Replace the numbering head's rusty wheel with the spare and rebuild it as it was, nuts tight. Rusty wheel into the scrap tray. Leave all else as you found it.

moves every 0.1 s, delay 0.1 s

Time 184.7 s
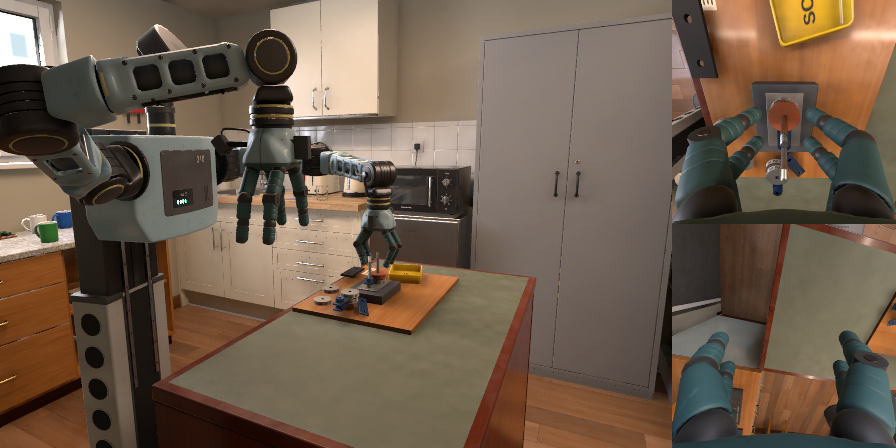C509 R477523403500600500528500596112t519434631i519566631m481566631r481434631e402484394 L526572528499600500587501451042t519529631i519470631m481470632r481530631e484508591

L499520501t500495500i500505500m500506500r500495500
L499511501t500495500i500505500m500506500r500494500
Lt500495500i500505500m500506500r500494500
Lt500495500i500505500m500506500r500494500
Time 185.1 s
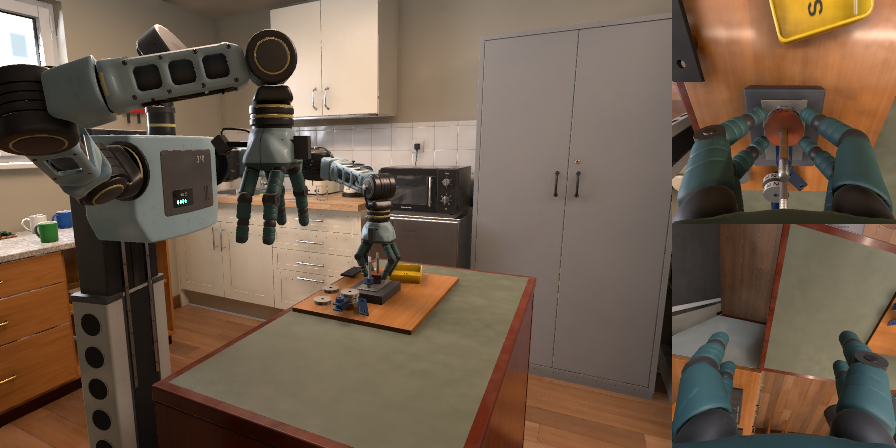C509 R477523403500600500528500596112t519434631i519566631m481566631r481434631e402484394 L526577528499600500587501451031t519523631i519476631m481477632r481524631e484510591

Lt500495500i500505500m500506500r500494500
Lt500499500i500505500m500502499r500499500
Lt500499499i500501500m500504499r500498499
Lt500495498i500505498m500509497r500492497
Lt500491498i500510497m500514496r500487496
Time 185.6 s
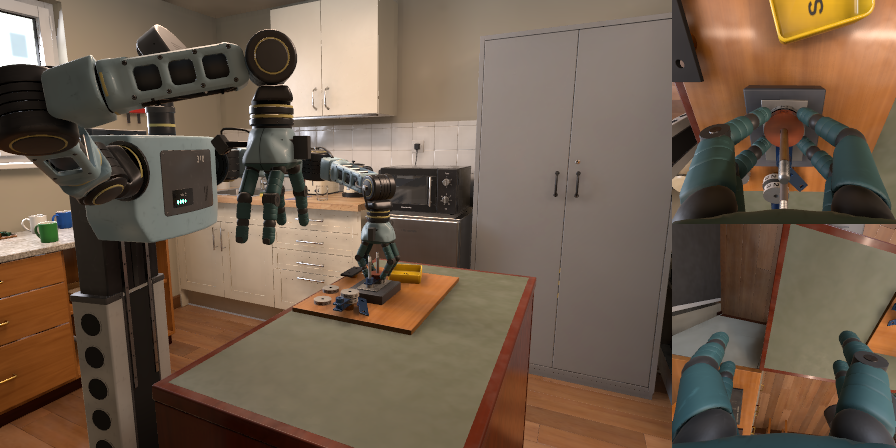C509 R477523403500600500528500596112t519434631i519566631m481566631r481434631e402484394 L526577528500600500587501451026t519521631i519479631m481478632r481522632e484510591

Lt500490497i500513496m500516495r500484495
L499498500
L498491500
L498482500
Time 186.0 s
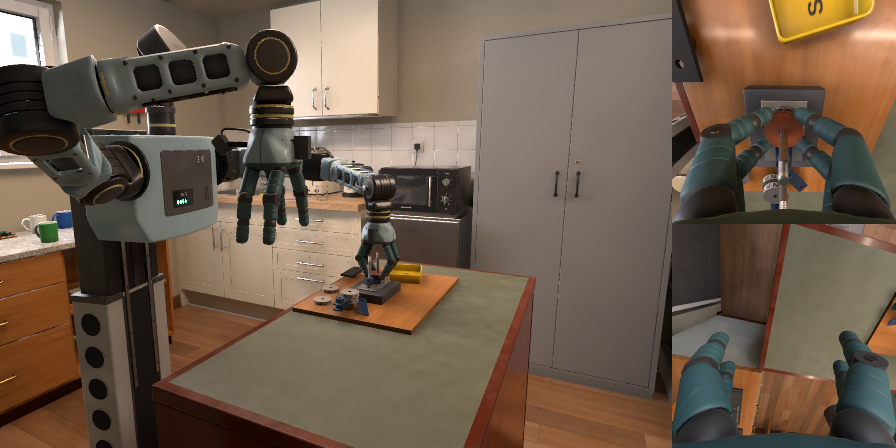C509 R477523403500600500528500596112t519434631i519566631m481566631r481434631e402484394 L527577528500600500587501451021t519518631i519481631m481479632r481521631e484510591

L498470501t500494498i500508497m500513495r500487496
L499460501t500496499i500506498m500511497r500489497
L499452501
L500450502500501500500t499496499m500512496
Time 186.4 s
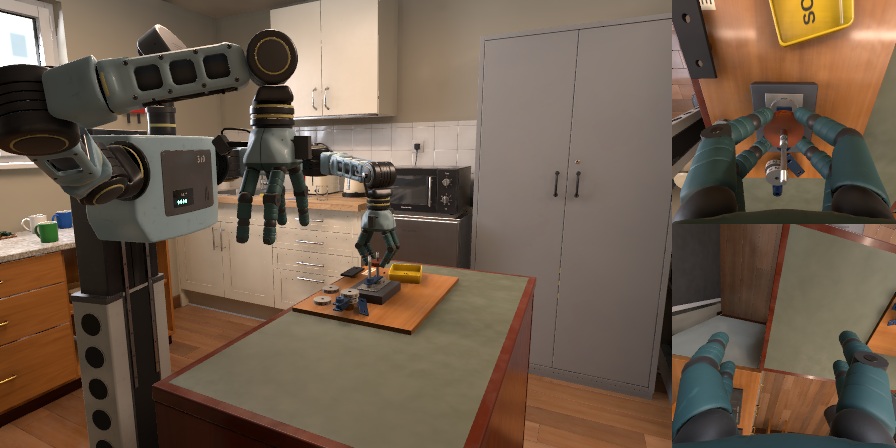C509 R477523403500600500528500596112t519434631i519566631m481566631r481434631e402484394 L527567528500600500587500451021t519518631i519481631m481479632r481521631e484507591

L505456509500510500500i500507498
L513467518500521500500t499494498i500508497m500514495r500487495
L523492531500536500500i500509497m500515495r500485495
L530515540500548500500t500493498i500510497m500516495
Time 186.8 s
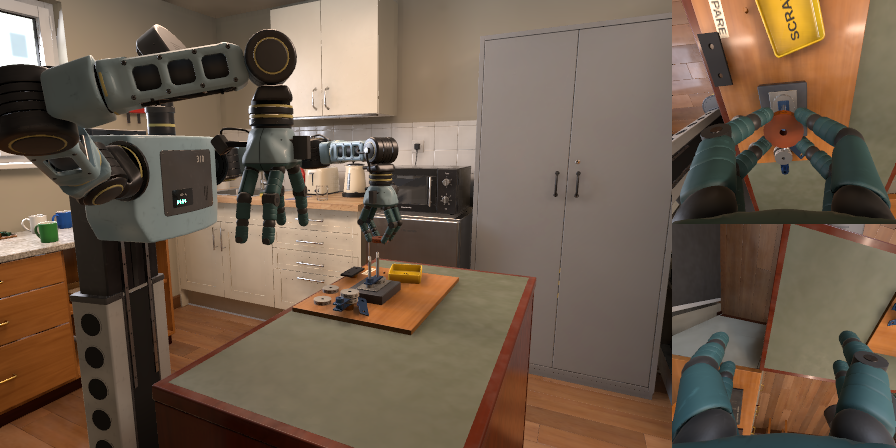C509 R477523403500600500528500596112t519434631i519566631m481566631r481434631e402484394 L529554531500600500579500439021t519518631i519481630m481479632r481521631e484502592

L534533546500554500500e498511507
L535540547500557500500
L535543546500556499500
L532542543500552499500
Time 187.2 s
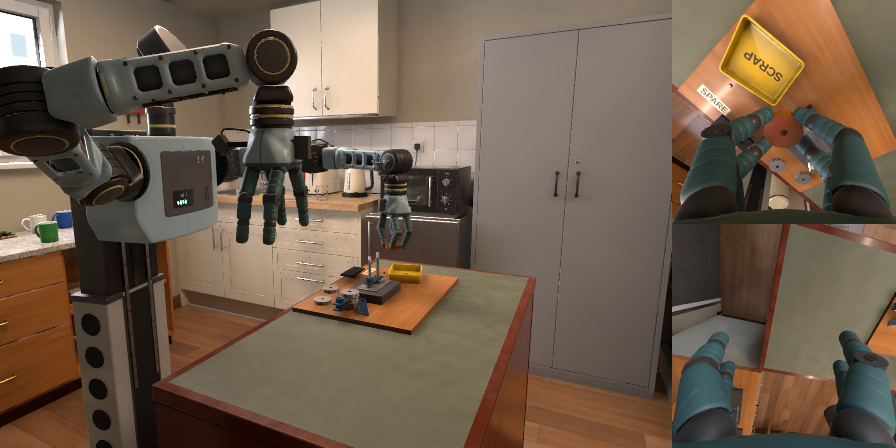C509 R477523403500600500528500596112t519434631i519566631m481566631r481434631e402485394 L541564545499600500529500404020t519517630i519482630m481479632r481521631e483505595

L524539534500540499500
L516532523500527499500
L507521512500515499500
L503511505
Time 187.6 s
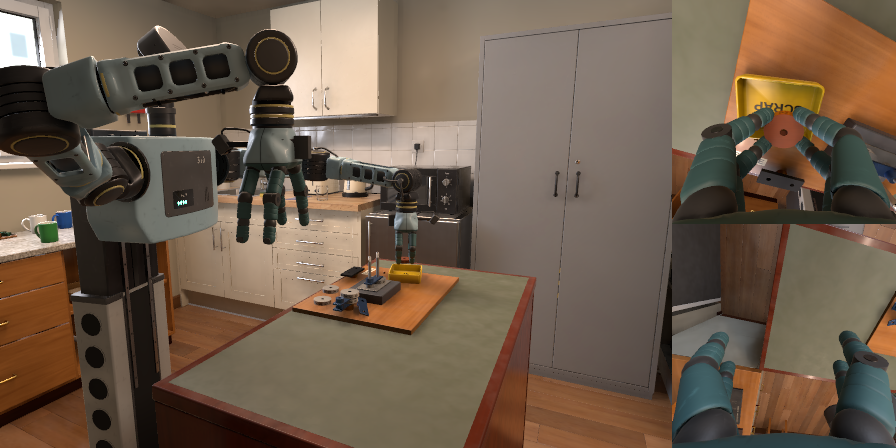C509 R477523403500600500528500596112t519434631i519566631m481566631r481434631e402485394 L549576556499600500484500401019t519517630i519482630m481479632r481521631e483510594

L500503502
hold
hold
L499505500
L500512500
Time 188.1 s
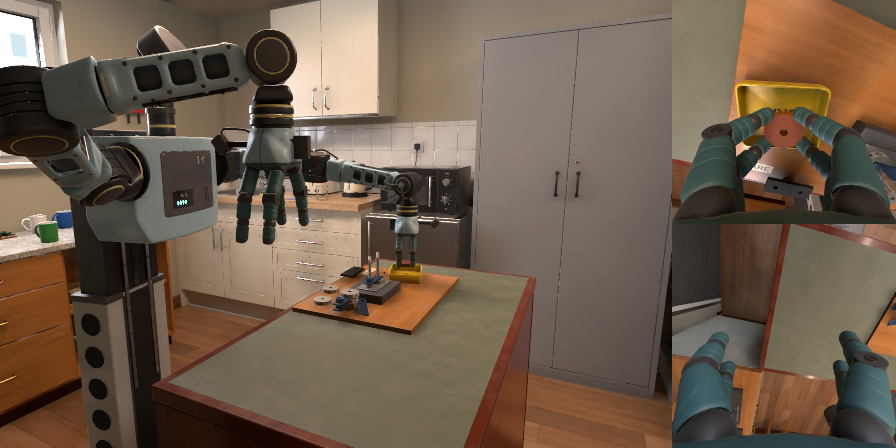C509 R477523403500600500528500596112t519434631i519566631m481566631r481434631e402485394 L550578557499600500481500402019t519517630i519482630m481479632r481521631e483512593

L500519500
L500521500
L499517500500500499500
L498511500
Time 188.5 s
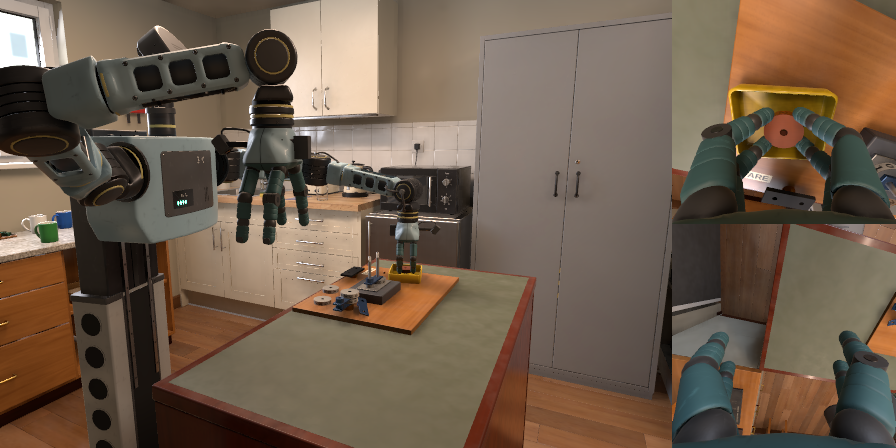C509 R477523403500600500528500596112t519434631i519566631m481566631r481434631e402485394 L550584557499600500481500402019t519517630i519482630m481479632r481521631e484514592

hold
hold
hold
hold
